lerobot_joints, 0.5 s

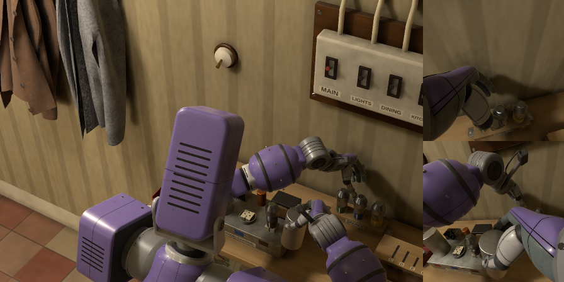R joints 83 52 -53 128 -127 57 -94, 493 -32 979, 0 71 -71, 100 0 0, 50, tips 15 14 124, 21 77 125, 4 79 125, -13 75 121. L joints 103 -3 -52 47 36 -61 60, 732 -90 943, 7 -45 -89, -98 -17 1, 54, tips 15 -13 124, 21 -82 126, 4 -82 125, -13 -82 122. Torso joints 376. Base. Camera -652 -684 2335, 60 48 -64, 60 -80 -4
{"right_j1.pos": 83.3, "right_j2.pos": 51.9, "right_j3.pos": -53.2, "right_j4.pos": 128.4, "right_j5.pos": -127.4, "right_j6.pos": 57.1, "right_j7.pos": -93.7, "right_grip.pos": 52, "right_thumb_x.pos": 15.4, "right_thumb_y.pos": 13.6, "right_thumb_z.pos": 124.3, "right_index_x.pos": 21.1, "right_index_y.pos": 77.3, "right_index_z.pos": 125.3, "right_middle_x.pos": 3.9, "right_middle_y.pos": 79.3, "right_middle_z.pos": 125.3, "right_ring_x.pos": -12.7, "right_ring_y.pos": 74.5, "right_ring_z.pos": 121.5, "left_j1.pos": 103.0, "left_j2.pos": -2.7, "left_j3.pos": -52.4, "left_j4.pos": 47.1, "left_j5.pos": 36.2, "left_j6.pos": -61.1, "left_j7.pos": 60.3, "left_grip.pos": 56, "left_thumb_x.pos": 14.8, "left_thumb_y.pos": -12.9, "left_thumb_z.pos": 124.0, "left_index_x.pos": 21.4, "left_index_y.pos": -81.6, "left_index_z.pos": 125.6, "left_middle_x.pos": 3.9, "left_middle_y.pos": -81.5, "left_middle_z.pos": 125.2, "left_ring_x.pos": -12.5, "left_ring_y.pos": -81.6, "left_ring_z.pos": 121.7, "t1.pos": 375.6, "forward.pos": 0.0, "left.pos": 0.0, "turn_left.pos": 0.0}

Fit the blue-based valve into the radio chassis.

{"right_j1.pos": 83.3, "right_j2.pos": 51.9, "right_j3.pos": -53.1, "right_j4.pos": 128.4, "right_j5.pos": -127.3, "right_j6.pos": 57.0, "right_j7.pos": -93.7, "right_grip.pos": 36, "right_thumb_x.pos": 17.4, "right_thumb_y.pos": 48.6, "right_thumb_z.pos": 115.2, "right_index_x.pos": 20.0, "right_index_y.pos": 57.4, "right_index_z.pos": 121.2, "right_middle_x.pos": 4.7, "right_middle_y.pos": 67.2, "right_middle_z.pos": 122.3, "right_ring_x.pos": -12.0, "right_ring_y.pos": 70.1, "right_ring_z.pos": 120.7, "left_j1.pos": 103.3, "left_j2.pos": -4.1, "left_j3.pos": -53.1, "left_j4.pos": 44.0, "left_j5.pos": 36.1, "left_j6.pos": -58.7, "left_j7.pos": 60.2, "left_grip.pos": 56, "left_thumb_x.pos": 14.8, "left_thumb_y.pos": -12.7, "left_thumb_z.pos": 124.0, "left_index_x.pos": 21.3, "left_index_y.pos": -81.7, "left_index_z.pos": 125.6, "left_middle_x.pos": 3.9, "left_middle_y.pos": -81.6, "left_middle_z.pos": 125.2, "left_ring_x.pos": -12.5, "left_ring_y.pos": -81.7, "left_ring_z.pos": 121.8, "t1.pos": 375.8, "forward.pos": 0.1, "left.pos": -0.1, "turn_left.pos": 0.0}
